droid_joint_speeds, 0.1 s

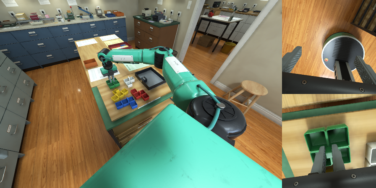R joints 84 39 -89 75 -93 86 -135, 704 -283 69, 0 1 -100, -15 -99 -1, 13. L joints 99 62 -78 129 -74 103 -110, 419 264 253, 0 0 -100, 0 -100 0, 110. Torso joints 580. Camera 113 -53 569, 48 -45 -75, -68 -73 0

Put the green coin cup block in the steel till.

[0.23, 0.05, 0.10, 0.08, 0.11, 0.28, 0.03, 1.00, 0.00, 0.00, 0.00, 0.00, 0.00, 0.00, 0.00, 0.00, 0.000]
